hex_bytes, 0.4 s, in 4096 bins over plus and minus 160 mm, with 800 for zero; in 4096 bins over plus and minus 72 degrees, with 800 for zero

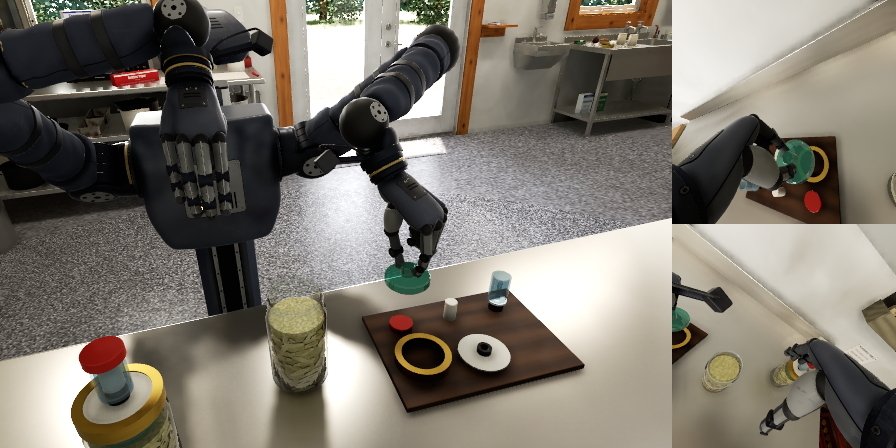R -162 233 533, 0 100 0, 27 0 -96, 96, tips 15 -12 123, 21 106 124, 4 106 125, -13 107 122, -28 104 102. L 105 369 546, 1 100 0, -73 0 68, 8, tips 15 -30 124, 16 -61 126, 7 -45 63, -10 -43 56, -22 -42 51. Camera 568, -1 48 88, 100 2 0

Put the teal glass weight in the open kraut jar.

800800800800800800000800800800800800800800800800800800800800800800B94ABF6F97FD7FD8BAFFF800800800800800800800800800800800800800800800
